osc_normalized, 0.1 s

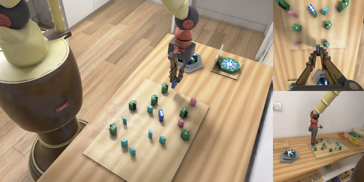R 485 411 98, 0 0 -100, -97 -24 0, 13. Camera 855 -209 773, -47 48 -74, 71 70 1

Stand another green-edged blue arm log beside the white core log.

[-0.059, 0.153, 0.018, 0.000, 0.000, 0.000, 1.00]
